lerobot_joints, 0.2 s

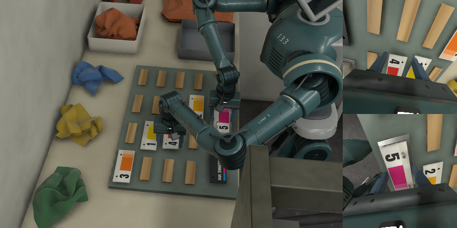R joints 88 2 -114 111 -100 69 25, 274 41 68, 0 -1 -100, 100 -6 0, 66. L joints 70 40 -87 96 73 -82 -35, 464 176 66, 0 1 -100, 100 -3 0, 66. Torso joints 433. Base. Camera 439 1241 1334, 1 -69 -72, -100 -4 2
{"right_j1.pos": 88.5, "right_j2.pos": 1.8, "right_j3.pos": -114.4, "right_j4.pos": 111.5, "right_j5.pos": -100.5, "right_j6.pos": 68.5, "right_j7.pos": 25.3, "right_grip.pos": 60, "left_j1.pos": 70.0, "left_j2.pos": 39.8, "left_j3.pos": -87.3, "left_j4.pos": 95.8, "left_j5.pos": 73.4, "left_j6.pos": -81.9, "left_j7.pos": -34.9, "left_grip.pos": 60, "t1.pos": 433.3, "forward.pos": 0.0, "left.pos": 0.0, "turn_left.pos": 0.0}

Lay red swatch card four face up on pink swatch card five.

{"right_j1.pos": 90.5, "right_j2.pos": 3.1, "right_j3.pos": -112.4, "right_j4.pos": 113.2, "right_j5.pos": -98.3, "right_j6.pos": 69.8, "right_j7.pos": 24.9, "right_grip.pos": 60, "left_j1.pos": 70.0, "left_j2.pos": 37.0, "left_j3.pos": -87.2, "left_j4.pos": 95.3, "left_j5.pos": 72.9, "left_j6.pos": -82.5, "left_j7.pos": -32.7, "left_grip.pos": 60, "t1.pos": 433.3, "forward.pos": -0.2, "left.pos": 0.0, "turn_left.pos": 0.0}
